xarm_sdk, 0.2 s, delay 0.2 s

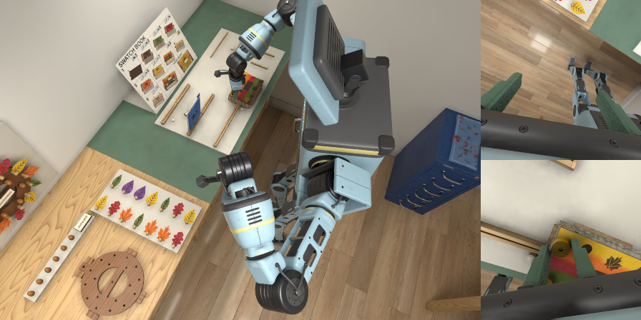R 377 -353 865, 0 0 -100, 34 -94 0, 32. L 283 320 1229, 0 0 -100, 0 -100 0, 110. Base. Camera 260 647 2120, 2 -46 -89, -98 -16 6
right.set_servo_cartesian([377.5, -352.9, 864.6, 179.9, 0.1, 20.1])
right.set_gripper_position(244)
left.set_servo_cartesian([282.6, 319.6, 1228.7, 179.9, 0.2, 0.0])
left.set_gripper_position(850)
base.move(0.0, 0.0, 0.0)

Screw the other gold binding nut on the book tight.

right.set_servo_cartesian([377.8, -352.8, 864.7, 179.9, 0.1, 19.6])
right.set_gripper_position(0)
left.set_servo_cartesian([282.4, 319.6, 1228.5, 179.9, 0.3, 0.0])
